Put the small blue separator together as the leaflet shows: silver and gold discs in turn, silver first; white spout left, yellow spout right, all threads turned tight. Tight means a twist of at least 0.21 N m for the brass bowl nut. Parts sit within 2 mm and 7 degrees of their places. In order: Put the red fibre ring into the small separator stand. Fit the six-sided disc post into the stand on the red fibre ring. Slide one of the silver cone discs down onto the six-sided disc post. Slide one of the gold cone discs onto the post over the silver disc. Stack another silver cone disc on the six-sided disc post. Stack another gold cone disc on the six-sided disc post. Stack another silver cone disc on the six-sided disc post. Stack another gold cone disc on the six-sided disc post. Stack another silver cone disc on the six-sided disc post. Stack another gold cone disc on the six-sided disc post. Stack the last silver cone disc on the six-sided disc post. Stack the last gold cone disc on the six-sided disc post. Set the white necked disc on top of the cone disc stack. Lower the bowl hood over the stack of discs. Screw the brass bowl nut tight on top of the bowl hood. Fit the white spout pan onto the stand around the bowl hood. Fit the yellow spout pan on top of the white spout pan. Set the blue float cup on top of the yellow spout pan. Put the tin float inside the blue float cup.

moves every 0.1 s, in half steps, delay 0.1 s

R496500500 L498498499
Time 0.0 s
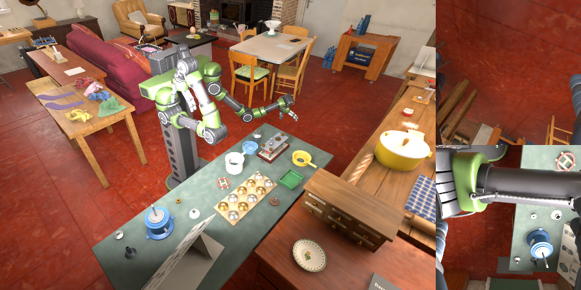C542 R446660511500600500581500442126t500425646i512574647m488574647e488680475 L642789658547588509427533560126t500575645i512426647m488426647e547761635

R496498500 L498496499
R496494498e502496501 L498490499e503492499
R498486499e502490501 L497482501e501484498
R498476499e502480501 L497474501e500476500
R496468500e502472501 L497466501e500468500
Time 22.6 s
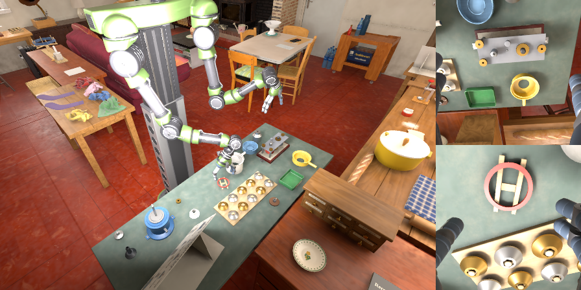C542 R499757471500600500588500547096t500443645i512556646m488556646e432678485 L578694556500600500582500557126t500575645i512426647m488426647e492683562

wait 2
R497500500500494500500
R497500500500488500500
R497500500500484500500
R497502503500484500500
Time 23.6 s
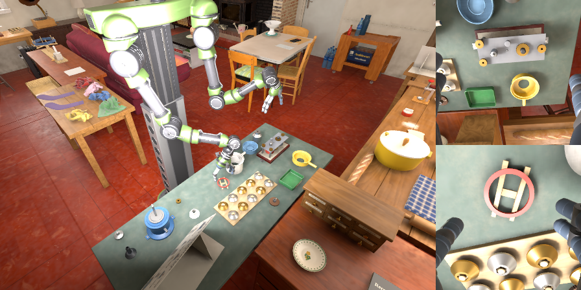C542 R499760473499600500583500556096t500443645i512556646m488556646e431679486 L578694556500600500582500557126t500575645i512426647m488426647e492683562

R496528504
R497514500500494497500
hold
hold
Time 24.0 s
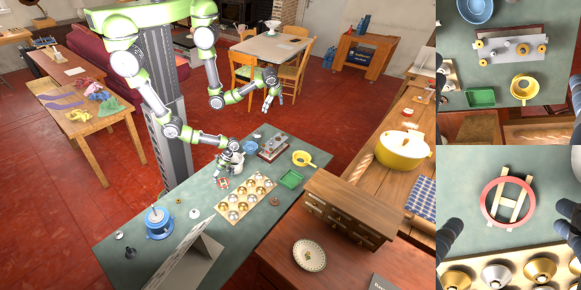C542 R498766475499600500580500560096t500443645i512556646m488556646e432678487 L578694556500600500582500557126t500575645i512426647m488426647e492683562

R497498500500500500500
hold
hold
R497522500
R496546499
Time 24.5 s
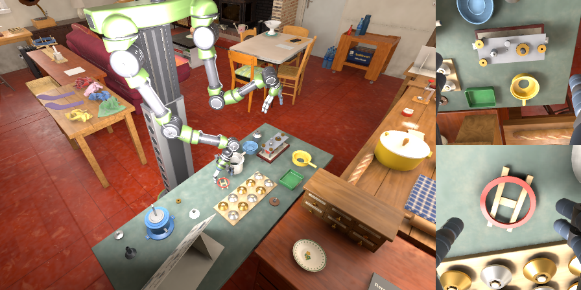C542 R498766475500600500580500560096t500443645i512556646m488556646e432678487 L578694556500600500582500557126t500575645i512426647m488426647e492683562

R496562499
R496558499
R497538500
R497520500
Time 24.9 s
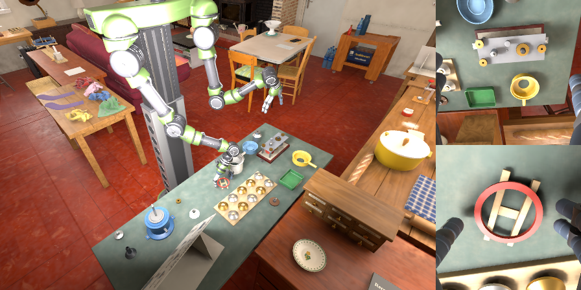C542 R498774474500600500580500560096t500443645i512556646m488556646e437677487 L578694556500600500582500557126t500575645i512426647m488426647e492683562

hold
hold
hold
R497498500t500504500i500495500m500495500
Rt500512500i500488500m500488500
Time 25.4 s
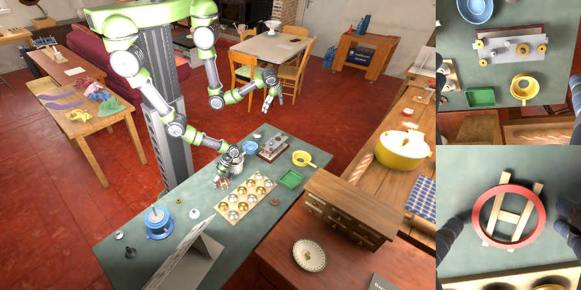C542 R498777474500600500580500560096t500443645i512556646m488556646e439676487 L578694556500600500582500557126t500575645i512426647m488426647e492683562

Rt500512500i500488500m500488500
Rt500512500i500488500m500488500
Rt500502500i500498500m500498500
Rt500505500i500496500m500496500
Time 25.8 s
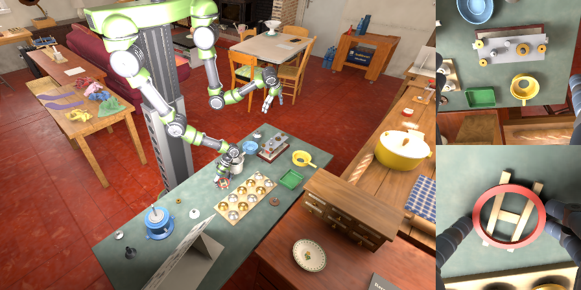C542 R498777474500600500580500560072t500455645i512544646m488544646e438676487 L578694556500600500582500557126t500575645i512426647m488426647e492683562

Rt500510499i500493500m500493500
Rt500512499i500491500m500491500
Rt500512499i500490499m500490499
Ri500489499m500490499
hold
Rt500512499
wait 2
R491468494500498500500
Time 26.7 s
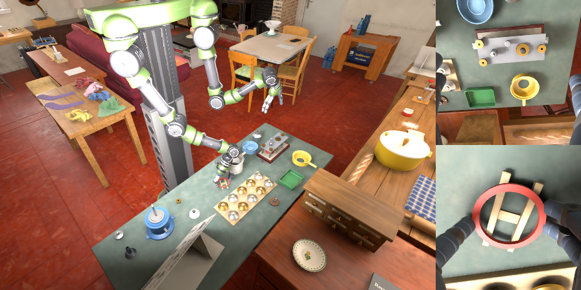C542 R498777474500600500580500560069t500457645i512543646m488542646e438676487 L578694556500600500582500557126t500575645i512426647m488426647e492683562

R484434487500496500500
R461406471500494500500
R441398454500492500500
R423402439500488500500
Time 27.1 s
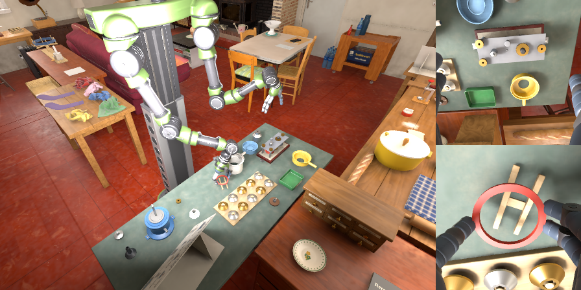C542 R495766472500600500578500562069t500457645i512543646m488542646e430679486 L579694556499600500582500557126t500575645i512426647m488426647e492683562

R414408430500488500500
R409416425500488500500
R407422423499492501500
R404428421499494501500
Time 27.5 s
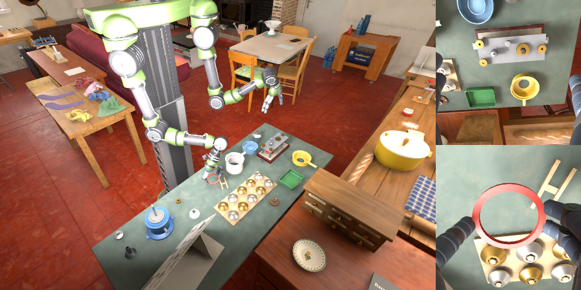C542 R483753462500600501575499567069t500457645i512543646m488542646e412683486 L578694556500600500582500557126t500575645i512426647m488426647e492683562

R401432421
R400434419499502501500
R400438419499506501500
R400440416497508500500
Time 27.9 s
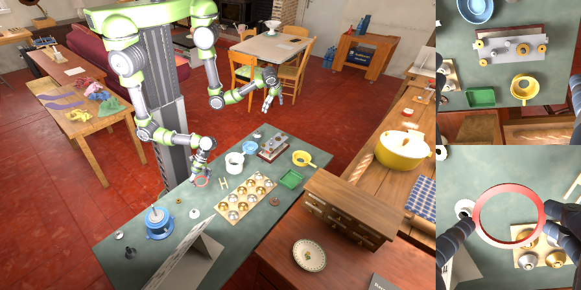C542 R468741448500600501573499568069t500457645i512543646m488542646e399684488 L578694556500600500582500557126t500575645i512426647m488426647e492683562

R399444415499510501500
R397446416499510501500
R396450415499510501500
R396454415
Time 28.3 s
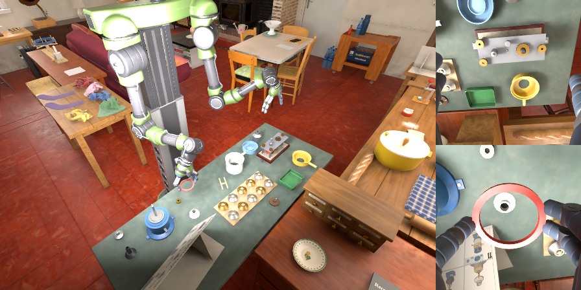C542 R449730433500600501577499564069t500457645i512543646m488542646e393683493 L578694556500600500582500557126t500575645i512426647m488426647e492683562

R396458412499506501500
R394464411499504501500
R393472409499504501500
R391486411
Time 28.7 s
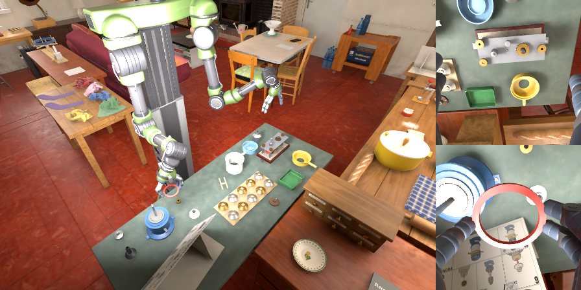C542 R432724418500600501579499561069t500457645i512543646m488542646e394683496 L578694556500600500582500557126t500575645i512426647m488426647e492683562

R396504412
R417540433
R444574454
R471598478
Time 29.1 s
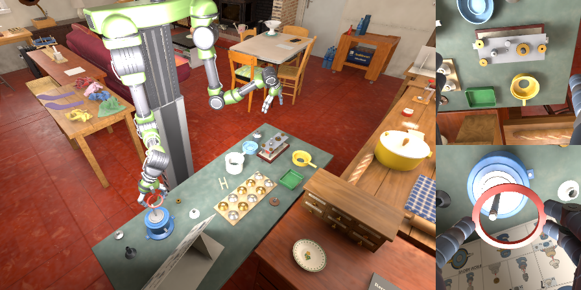C542 R416726405500600501579499561069t500457645i512543646m488542646e398684494 L578694555500600500582500557126t500575645i512426647m488426647e492683562

R487602490 L499498501
R496586499
R499566501
R499538501
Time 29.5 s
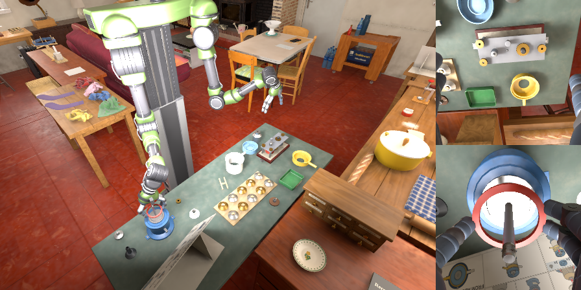C542 R414742403500600501579500561069t500457645i512543646m488542646e398684494 L578694555500600500582500557126t500575645i512426647m488426647e492683562

hold
hold
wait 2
R500500500
R500504497
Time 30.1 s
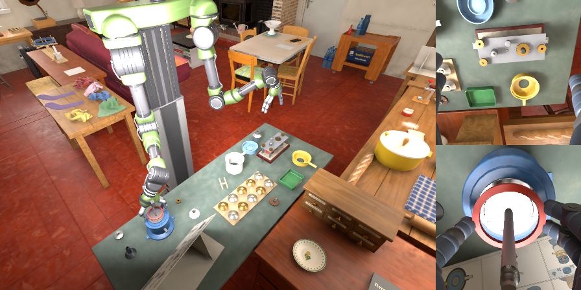C542 R414745403500600500579500561069t500457645i512543646m488542646e398684494 L578694555500600500582500557126t500575645i512426647m488426647e492683562

R500508497501502499500
R499510499
R499512501
R499512501
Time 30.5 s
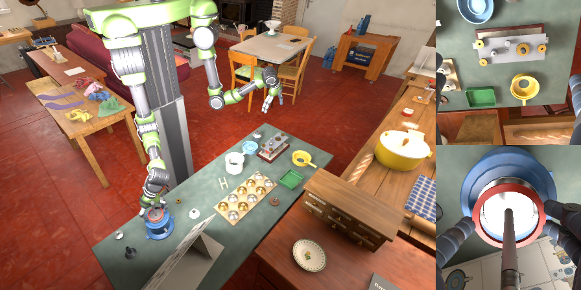C542 R414746402500600501580499560069t500457645i512543646m488542646e398684493 L578694555500600500582500557126t500575645i512426647m488426647e492683562

R499512501
R499512501
R499512501
R499512501
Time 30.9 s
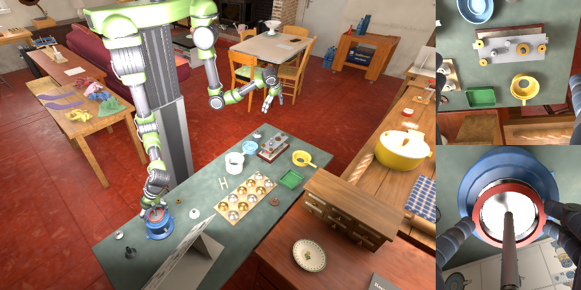C542 R414748402500600501580499560069t500457645i512543646m488542646e399684493 L578694555500600500582500557126t500575645i512426647m488426647e492683562

R497510500
hold
R499504501
R499502501
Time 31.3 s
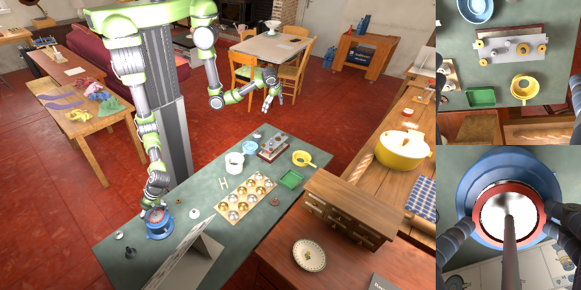C542 R414750402500600501580499560069t500457645i512543646m488542646e399684493 L578694555500600500582500557126t500575645i512426647m488426647e492683562

hold
hold
R497502503496500496500
R497504503493500496500
R497504503493500496500
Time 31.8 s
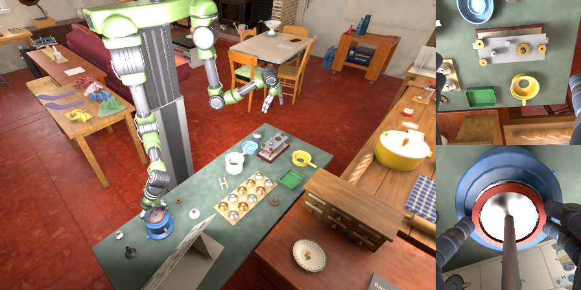C542 R414750402501600500580499560069t500457645i512543646m488542646e399684493 L578694555500600500582500557126t500575645i512426647m488426647e492683562

R499502501t500509500i500492500m500493500
Rt500503500i500497500m500498500
Rt500499500i500501500m500501500
Rt500498500i500502500m500502500
Rt500497500i500503500m500503500
